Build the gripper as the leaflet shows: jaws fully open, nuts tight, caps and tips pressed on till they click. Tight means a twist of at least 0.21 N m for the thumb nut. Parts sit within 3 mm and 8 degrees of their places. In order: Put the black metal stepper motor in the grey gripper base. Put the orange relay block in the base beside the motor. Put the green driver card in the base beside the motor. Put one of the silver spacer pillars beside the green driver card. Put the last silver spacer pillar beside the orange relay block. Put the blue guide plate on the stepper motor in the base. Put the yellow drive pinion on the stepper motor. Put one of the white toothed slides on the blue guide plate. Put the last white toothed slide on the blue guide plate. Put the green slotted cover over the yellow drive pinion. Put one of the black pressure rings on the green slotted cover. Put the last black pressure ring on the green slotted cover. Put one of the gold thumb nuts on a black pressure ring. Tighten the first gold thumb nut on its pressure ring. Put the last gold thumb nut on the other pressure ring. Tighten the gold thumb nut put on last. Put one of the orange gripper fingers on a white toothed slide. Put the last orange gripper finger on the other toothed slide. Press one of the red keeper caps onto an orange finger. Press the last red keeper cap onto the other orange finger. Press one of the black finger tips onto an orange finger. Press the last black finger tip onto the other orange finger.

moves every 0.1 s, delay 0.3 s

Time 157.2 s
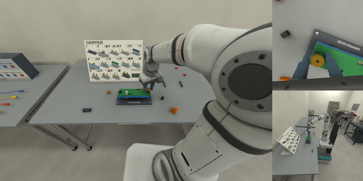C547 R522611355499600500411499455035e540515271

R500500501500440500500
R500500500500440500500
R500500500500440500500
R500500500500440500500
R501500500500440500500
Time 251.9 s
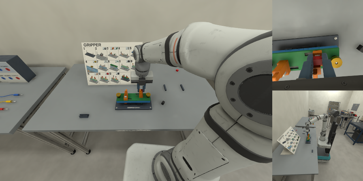C547 R510608351499600500600501500018e540515269

R500503500
R500502500
hold
hold
R500503500
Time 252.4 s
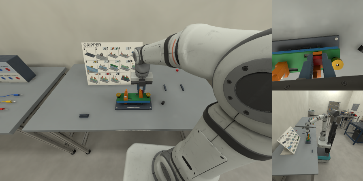C547 R510609351499600501600501500018e540515270

R500506500
R500508500
R500510500
R500510499
R500509499
R500505499
R500500499
R500498500
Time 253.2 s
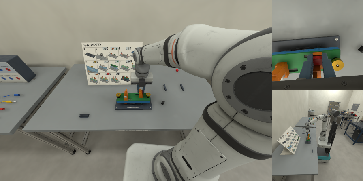C547 R510610351499600501600501500018e540515270

R500497500
R500497500
hold
hold
R500499500
R500500500500500500510
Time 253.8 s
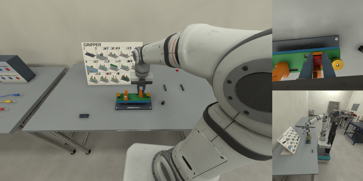C547 R510610351499600500600501500018e540515270

R500500500500500500509
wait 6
R501498500
R502489501
R505479505500500500514
R515478515500503500500
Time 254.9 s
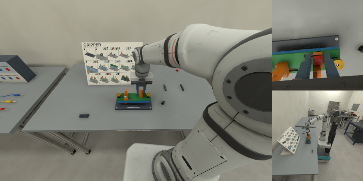C547 R510609351499600500600501500027e540515270

R525484525500506500500
R533495532500508500500
R536503536500509500500
R537508537500510499500
R536509537500510499500
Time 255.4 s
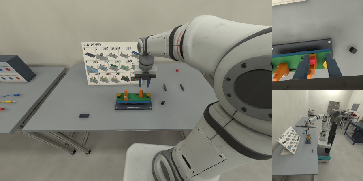C547 R518601359499600501600501494041e540515273

R536510537500511500500
R537510538501511500500
R537510538501511499500
R537509537500511499500
R537510537500512500500
